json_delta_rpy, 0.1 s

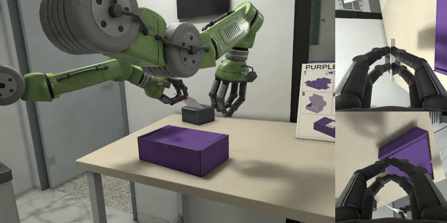R 512 -133 170, -1 24 -97, -91 40 11, 0, tips 19 -6 147, 18 6 147, -18 7 146, -18 -6 147. L 557 68 192, 86 -21 -46, -45 12 -89, 0, tips 18 4 146, 18 -8 147, -18 -6 146, -18 6 146. Base. Camera -168 -534 352, 72 66 -22, 67 -74 -6

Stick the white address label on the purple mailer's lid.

{"left": {"position": {"x": -17.0, "y": -14.3, "z": -0.9}, "rotation": {"roll": -0.1, "pitch": 0.3, "yaw": 0.7}}}
